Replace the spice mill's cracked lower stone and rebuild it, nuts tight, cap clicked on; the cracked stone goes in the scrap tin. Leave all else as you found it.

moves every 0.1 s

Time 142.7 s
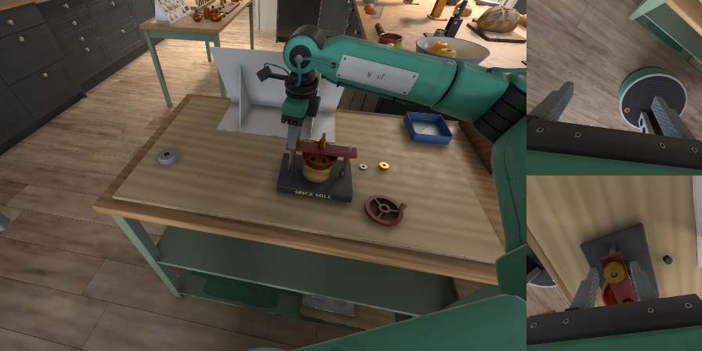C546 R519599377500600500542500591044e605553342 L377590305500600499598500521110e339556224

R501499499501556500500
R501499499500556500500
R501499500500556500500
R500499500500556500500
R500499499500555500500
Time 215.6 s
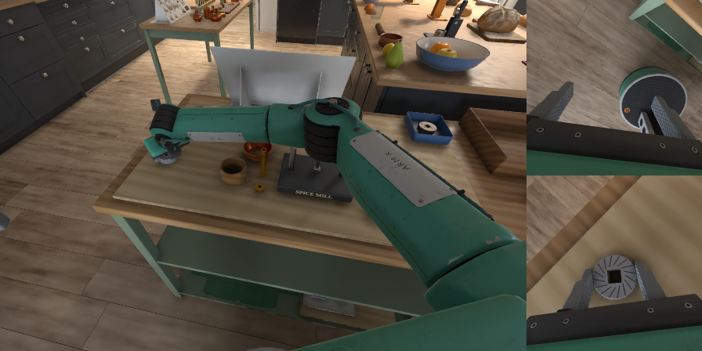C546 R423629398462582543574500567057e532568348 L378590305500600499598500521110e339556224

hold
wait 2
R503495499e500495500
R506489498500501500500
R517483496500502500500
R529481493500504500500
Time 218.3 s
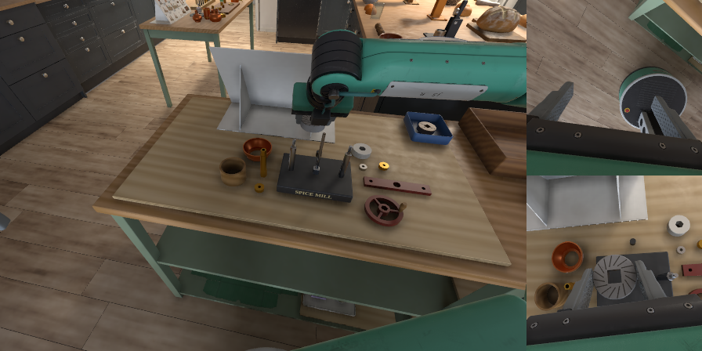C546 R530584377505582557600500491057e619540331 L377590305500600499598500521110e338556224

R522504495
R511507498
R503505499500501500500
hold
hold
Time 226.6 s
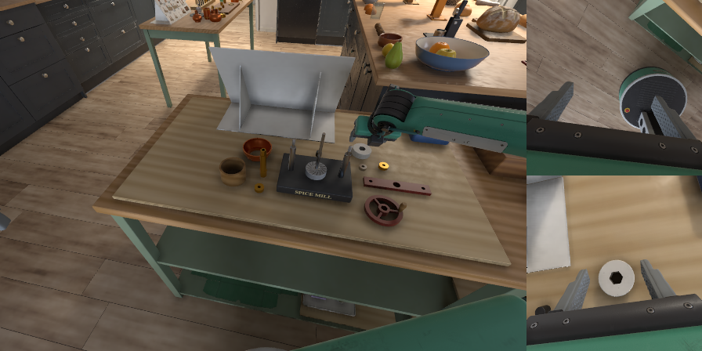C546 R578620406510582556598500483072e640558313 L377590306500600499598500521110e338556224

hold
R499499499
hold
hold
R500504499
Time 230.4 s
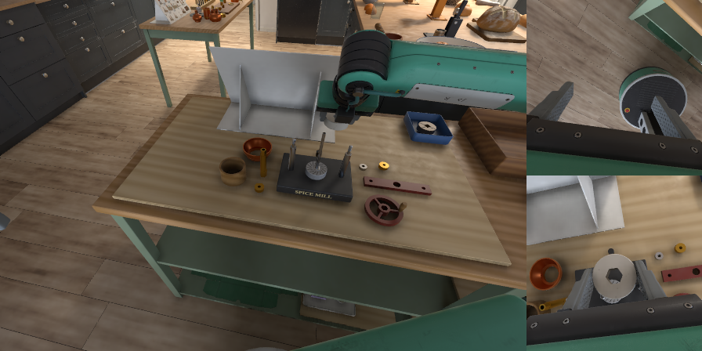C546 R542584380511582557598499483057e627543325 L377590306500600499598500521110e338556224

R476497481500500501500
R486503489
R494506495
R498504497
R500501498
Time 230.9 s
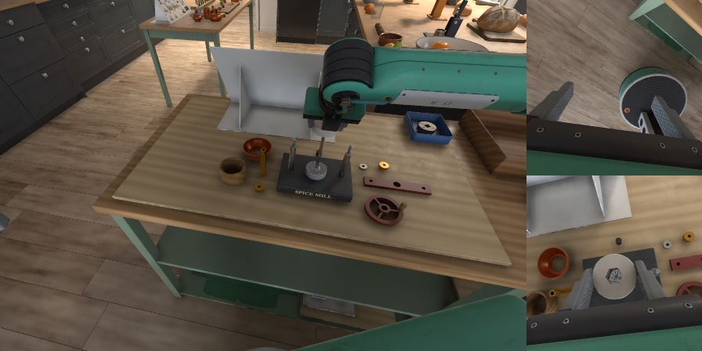C546 R536586375510582557598500483057e622542329 L377590305500600499598500521110e338556224

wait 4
R502500500
hold
hold
hold
R501504498
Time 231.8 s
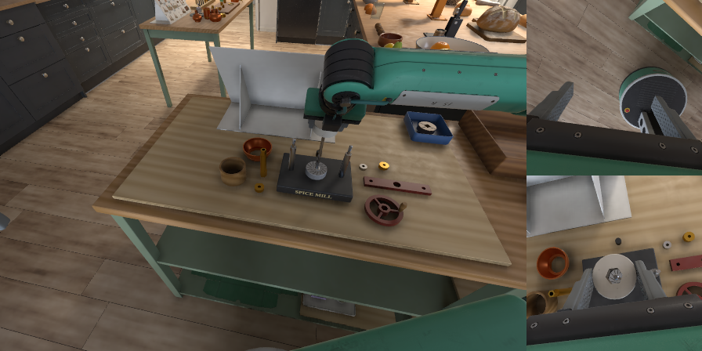C546 R536586376510582557598500483057e623542329 L377590305500600499598500521110e338556224

R501511498
R502523499
R501532500e499512503
R501539499e497514504
R501539499e497516504
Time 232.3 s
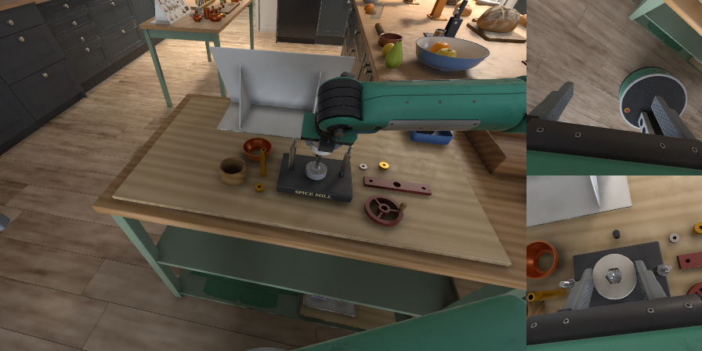C546 R537600376510582557598500483057e623548330 L377590306500600499598500521110e338556224

R501536499e497517504
R501531499e498514503
R501524499
R501518499
R500512499
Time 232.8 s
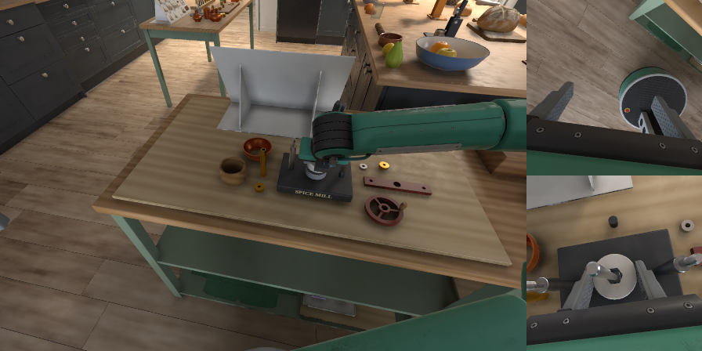C546 R537616376510582556598500483057e622554331 L377589305500600499598500521110e338556224

R500507499
hold
R501500499
R501500499500500500500
hold
hold
R500500499
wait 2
R499499499
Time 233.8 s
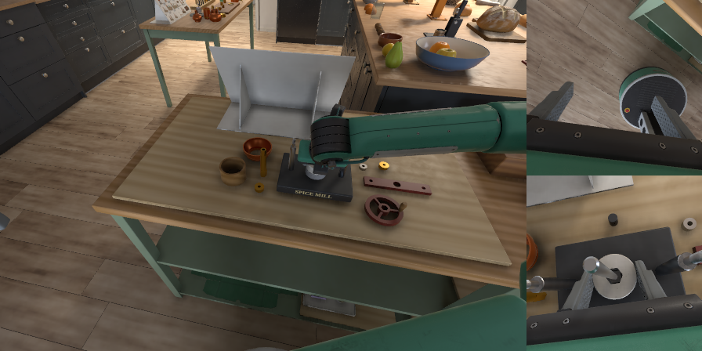C546 R537617376510582557599499483057e621555332 L377590306500600499598500521110e338556224

hold
hold
hold
R500500500500500500515
hold
hold
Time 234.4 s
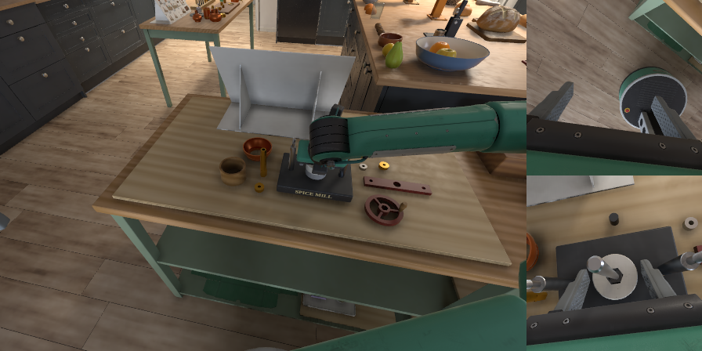C546 R536617376510582556598499483072e621555332 L377590306500600499598500521110e338556224

hold
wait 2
R501493499
R501485499
R500473498
R500462498e500482498
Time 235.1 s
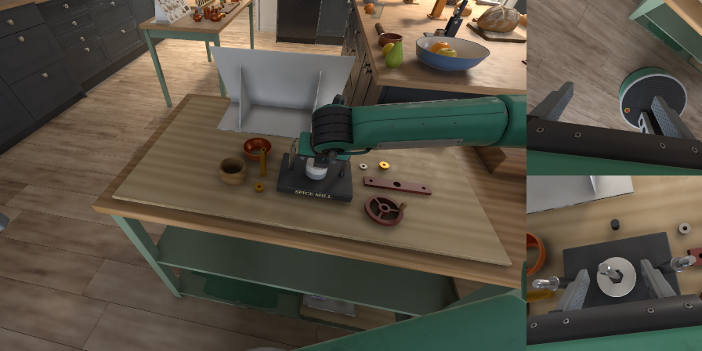C546 R536612375510582556598499483072e621553331 L377590305500600499598500521110e338556224

R500452499e500477497
R500447499e501475496
R496446500500501500500
R490451500500502500486
R475467502500503500500
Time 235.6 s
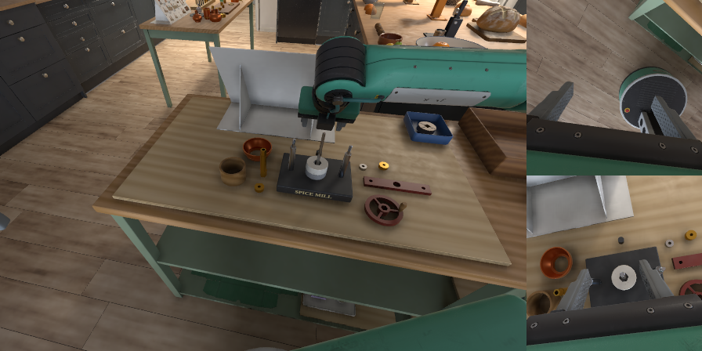C546 R534586376511582556598500481068e620541331 L377590306500600499598500521110e338556224

R462486504500503500470
R454506506500503500500e453493527
R453520506500503500496
R457527505500503500500
R462530504500503501500
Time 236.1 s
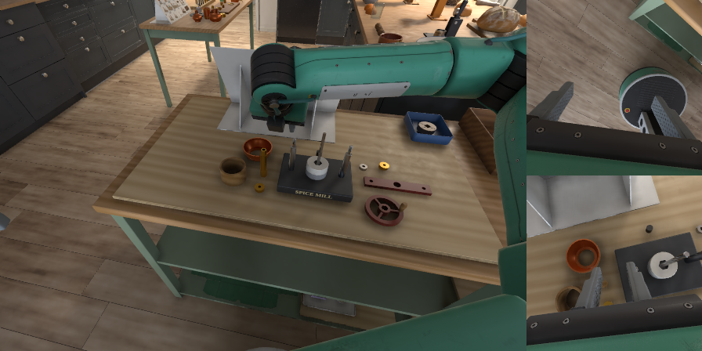C546 R510591379515582555597499475035e596539344 L378590305500600499598500521110e339556224

R470527503501503501500
R477523502
R486516501
R493510500
R498504499
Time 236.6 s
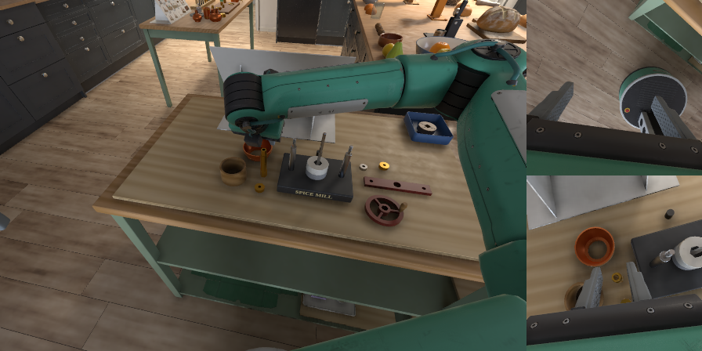C546 R500601380516582555596500473035e584545348 L378590305500600499598500521110e339556224

hold
hold
R501505499
R501511500
R501522500
R501530499e495515503
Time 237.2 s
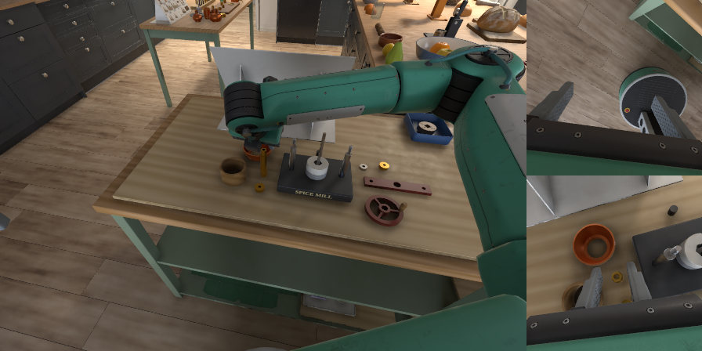C546 R500606380516582555596500473035e584548349 L378590305500600499598500521110e339556224

R501532499e496513502
R501528499e497515502
R501520499e498513501
R501511500e498506501 Le500498502
hold
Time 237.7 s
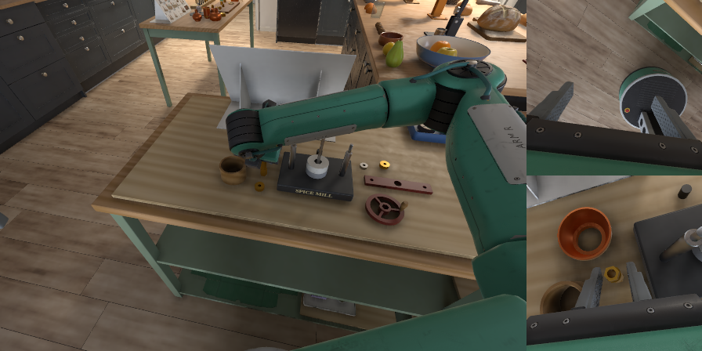C546 R500618380516582555596500473035e582553350 L378589305500600499598500521110e339556224

R501500499
hold
R501499500500500500466
hold
hold
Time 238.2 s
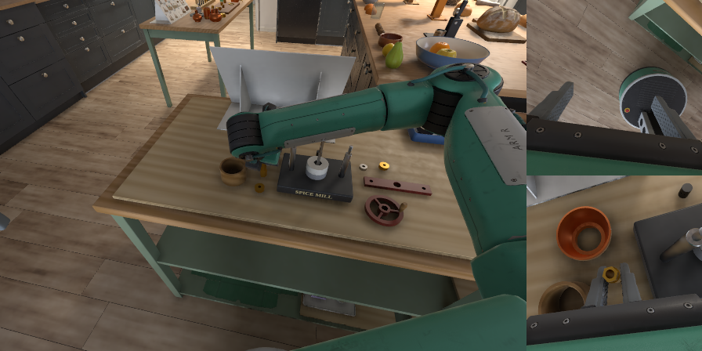C546 R500619380516582555596500473018e582554350 L378590305500600499598500521110e339556224

hold
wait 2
R501493499
R502485499
R503472499
R504461498
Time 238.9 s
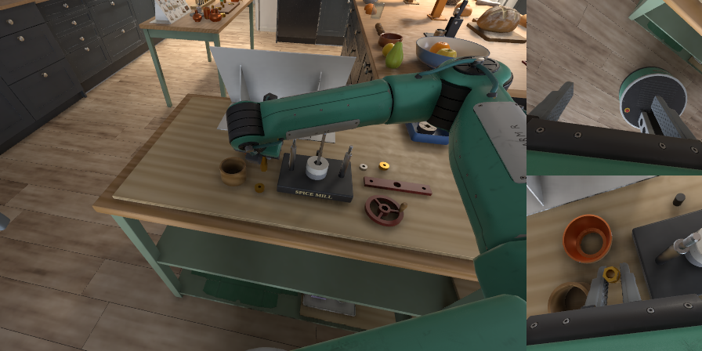C546 R500611380516582555596500473017e583551349 L378590305500600499598500521110e339556224

R508452498500501500500
R513448497e511474493
R519447497500501500500e518473490
R526449496e525475487
R534456495500501500500
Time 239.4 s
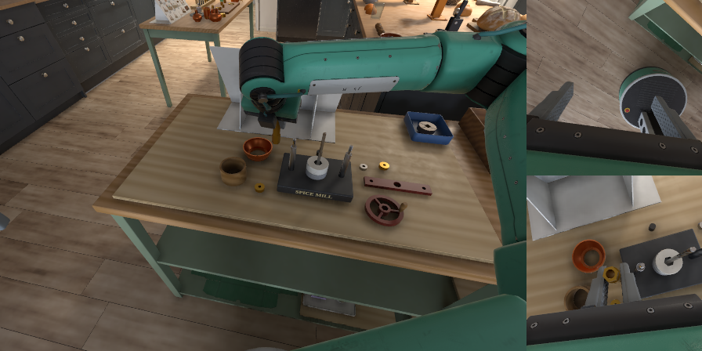C546 R510585379516582555596500472017e592538345 L378590305500600499598500521110e339556224

R541462494
R546471494500502500500
R547479494
R542490494
R534496495
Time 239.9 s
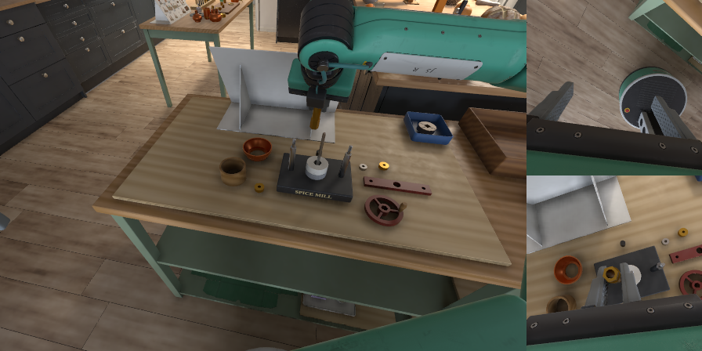C546 R532574376517582555595500470017e612535334 L377590305500600499598500521110e338556224

R523501497
R513503498e510501493
R506503498
R502500499
hold
hold
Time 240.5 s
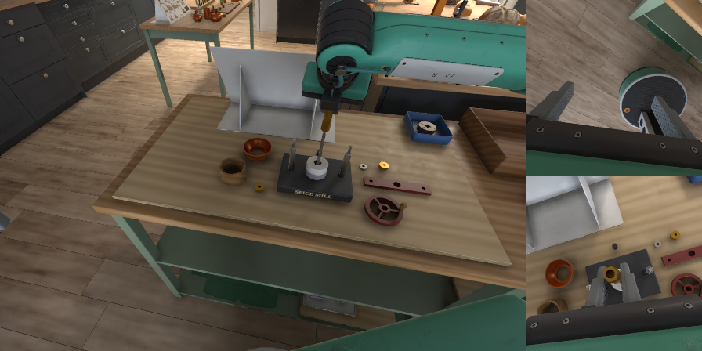C546 R537575376518582555595500470017e619536330 L377590305500600499598500521110e338556224

hold
R500500499
R501502499
R501504499500499500500
R501504499
R501505499
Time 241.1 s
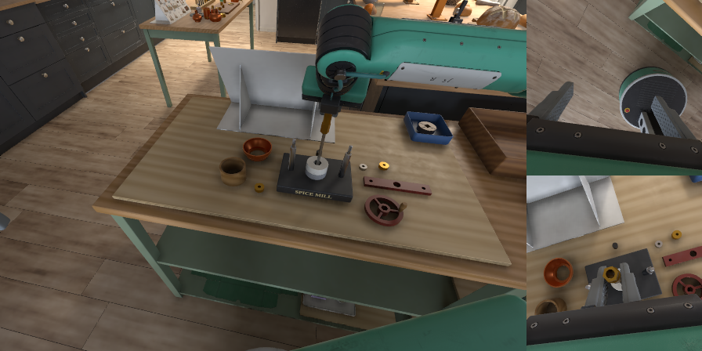C546 R536577376517582555596500471017e619537331 L377590305500600499598500521110e338556224

R501505499
R501505499
R501504499
R501503499
hold
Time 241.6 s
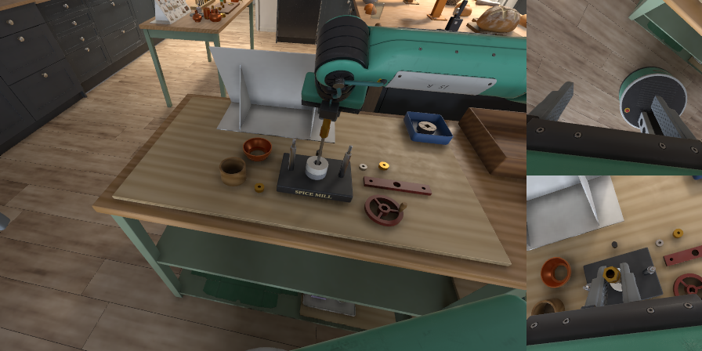C546 R537580376517582555596500471017e619539331 L377590305500600499598500521110e338556224

hold
R500500499
R500504499
R501512499
R501524499
R501534499
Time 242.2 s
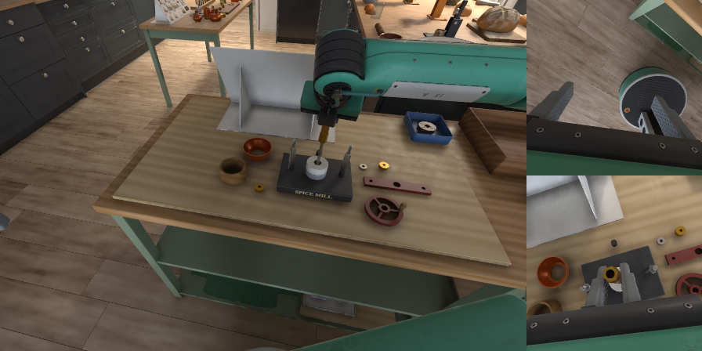C546 R537586376517582555596500471018e619541331 L377590306500600499598500521110e338556224

R501536499e500513503
R501532499
R501522499
R501514499
hold
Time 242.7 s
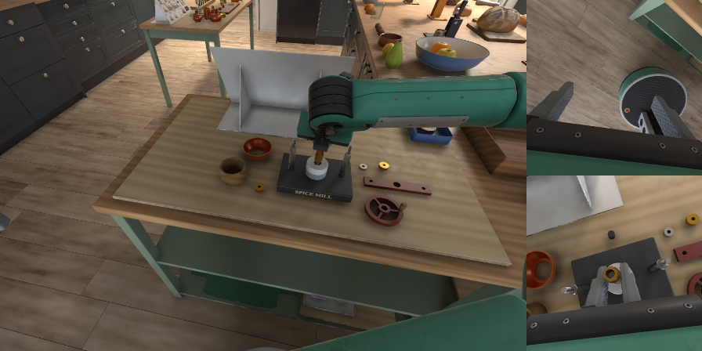C546 R537600376517582555596500471017e619547333 L377590306500600499598500521110e338556224

hold
R501499499
hold
R501499499500501500500
R501500498500503500500
R501502498500505500500
R500504498
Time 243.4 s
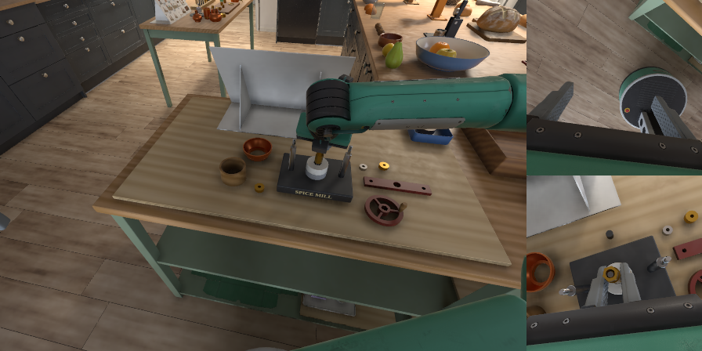C546 R537601376519582554595500468017e618548333 L377590305500600499598500521110e339556224

R500505498
R501505498
R501504498
R500504498
R500505498
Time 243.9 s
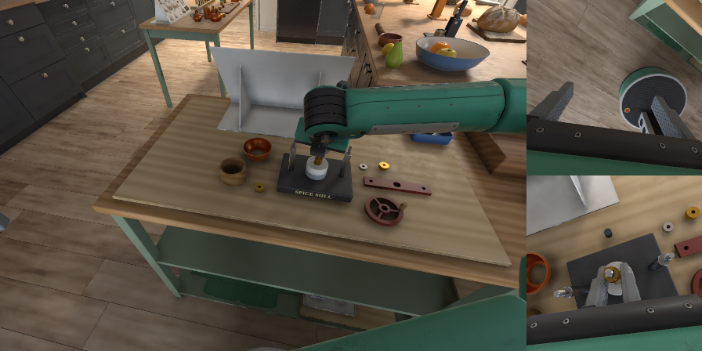C546 R537604375520582554594500466017e618549334 L377590305500600499598500521110e338556224

R500505498
R501505498
R501505498
hold
R500501498
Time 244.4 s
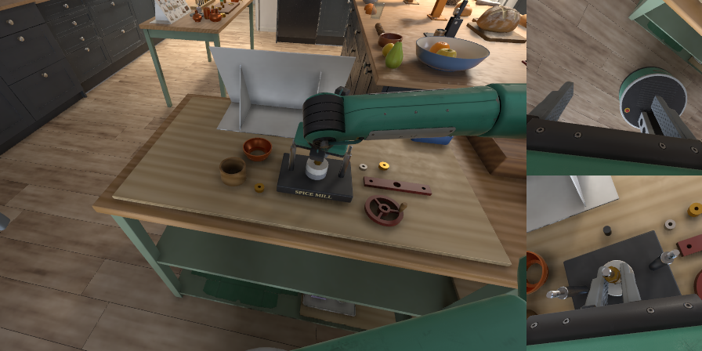C546 R537607375520582554594500466017e618551334 L377590305500600499598500521110e338556224

hold
hold
R501499499500500500517
hold
hold
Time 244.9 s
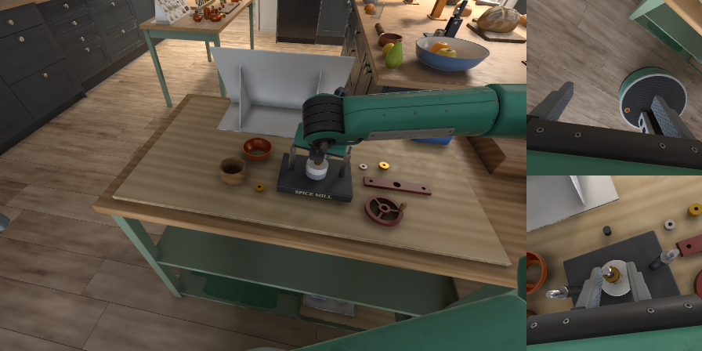C546 R537607375520581554594499466034e617551334 L377590305500600499598500521110e339556224

R500500499
hold
hold
R501499499
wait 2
R501493499
R501486499
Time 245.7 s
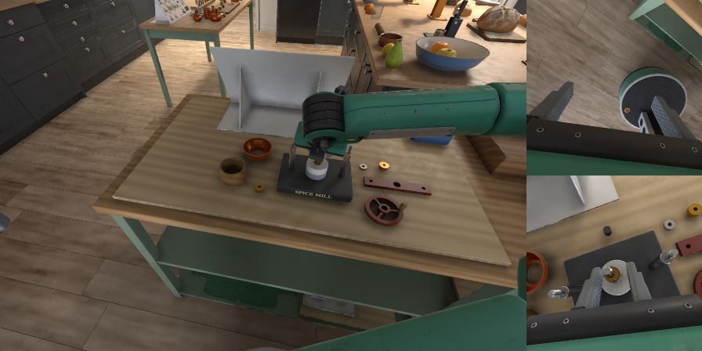C546 R537606375520582554594499466034e617550334 L377590305500600499598500521110e338556224

R501474499e500487498
R500463499e501481497
R499452499e499478497
R495448499500499501503e496478498
R486451500499498501500
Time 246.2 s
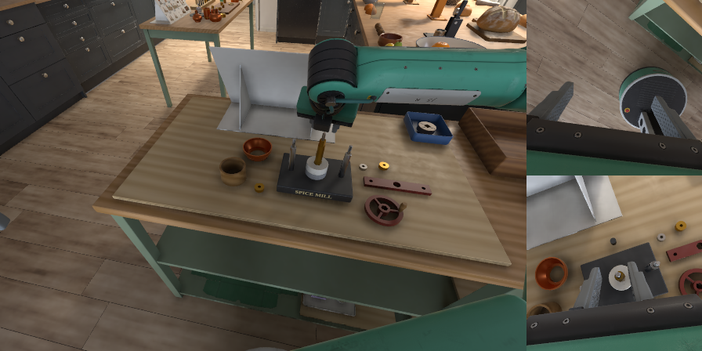C546 R535584375519582554594500467037e617541333 L377590306500600499598500521110e338556224

R474460501500497500512
R461480502500497499500
R452500502500497500517
R450516502500497500500e455501523
R452524501500496500514e457504520
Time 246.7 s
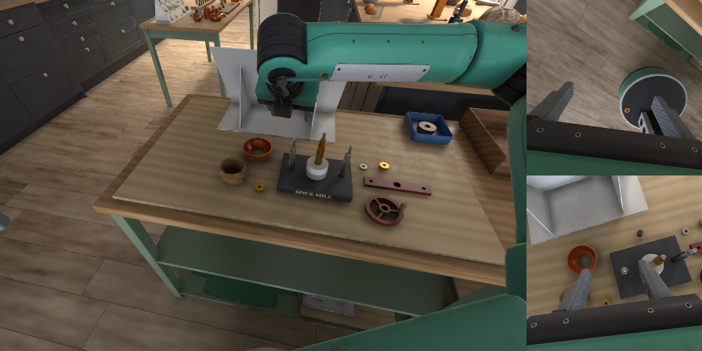C546 R513581377517582555596499472077e599535341 L378590306500600499598500521110e339556224

R456530501501496500500
R458533502501496501505
R460535502500496501500
R461536501500496501500
R464537501500497500500
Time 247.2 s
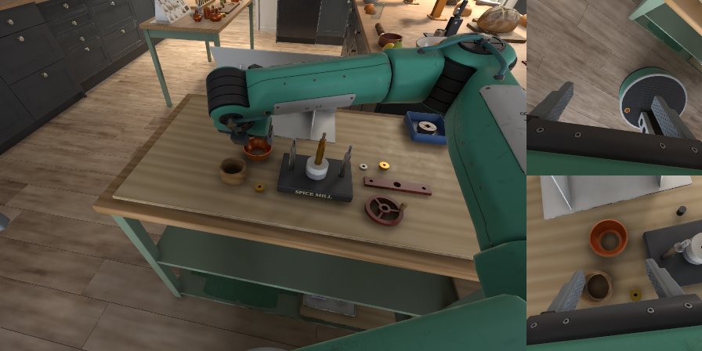C546 R492597377513582556598500478085e578543349 L378590305500600499598500521110e339556224

R467535501500497500500
R473530501e472515505
R479524500501498501500
R488517500
R494510499
